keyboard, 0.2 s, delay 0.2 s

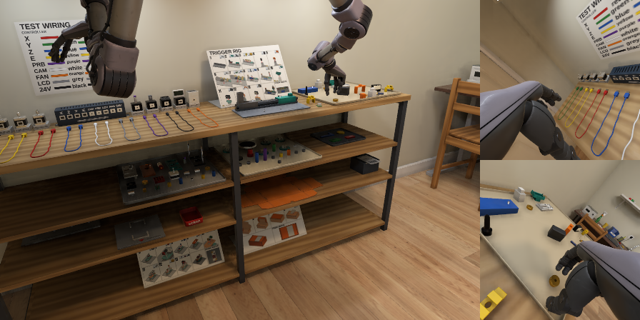R 435 330 1566, -1 100 0, 79 1 61, 49, tips 15 14 124, 23 79 126, 5 79 125, -11 40 66, -27 38 59. L -537 96 1089, -25 97 -4, 97 25 -6, 96, tips 15 12 123, 26 -105 124, 5 -106 125, -16 -106 122, -40 -102 103. Base. Camera 1236, -2 39 92, 100 5 0

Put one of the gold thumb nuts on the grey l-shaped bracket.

R> d1
